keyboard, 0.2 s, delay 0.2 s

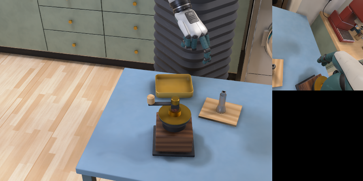R 176 614 997, 0 100 0, 54 0 -84, 96, tips 15 -12 123, 23 106 124, 6 106 125, -10 40 66, -21 39 60. Base. Camera 902, -2 61 79, 100 3 0

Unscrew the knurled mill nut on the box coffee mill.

> a6 r1 s10 e4 l1 x14 thumb 0 12 1 index 0 -15 1 middle 0 -12 0
